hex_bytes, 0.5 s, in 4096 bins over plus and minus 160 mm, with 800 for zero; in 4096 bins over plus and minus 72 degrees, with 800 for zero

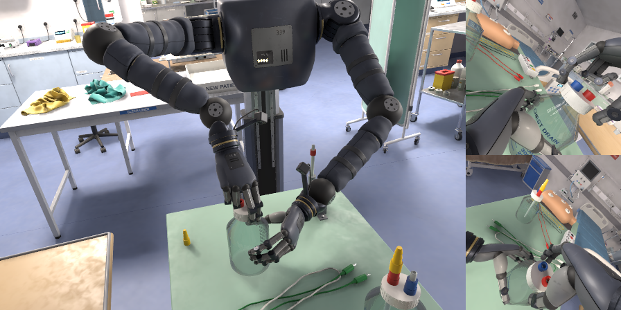R -9 483 624, 0 100 0, 36 0 -93, 68, tips 15 5 124, 24 88 125, 7 88 125, -10 41 66, -21 39 59. L -1 572 619, -96 26 -5, -5 1 100, 94, tips 15 12 123, 21 -98 126, 4 -97 126, -13 -95 122, -27 -92 108. Base. Camera 652, -4 48 87, 100 8 0

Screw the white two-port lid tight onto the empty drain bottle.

8027FB8087FE7FF85077480186480080077E80080078A8018008008008008008008008008008008008002C9800800800800800800800800800800800800800800800800800800
